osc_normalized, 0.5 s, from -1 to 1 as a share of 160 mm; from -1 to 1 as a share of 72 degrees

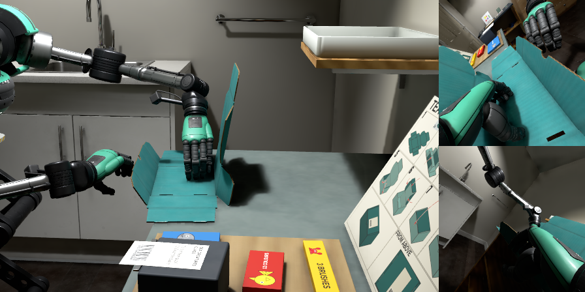R 390 -53 818, 28 63 -73, 30 66 69, 35, tips 15 21 125, 21 71 126, 4 71 125, -13 73 122, -26 72 109. L 566 41 817, 2 0 -100, -5 100 0, 71, tips 15 -4 124, 21 -92 125, 4 -88 125, -13 -90 121, -27 -91 109. Base. Camera 621 -1309 1245, 1 97 -26, 100 -1 1

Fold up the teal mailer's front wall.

[0.259, 0.034, 0.166, -0.219, 0.111, -0.070, 0.53, -0.006, -0.003, -0.002, 0.000, -0.011, -0.001, 0.000, -0.015, 0.005, 0.000, 0.000, 0.000, 0.001, 0.008, -0.001, 0.000, 0.000, 0.000, 0.000, 0.000, 0.000, -0.55, 0.000, 0.000, 0.000, 0.004, 0.016, 0.002, 0.005, -0.010, 0.000, 0.000, 0.000, 0.000, 0.000, 0.000, 0.000, 0.000, 0.000, 0.000]
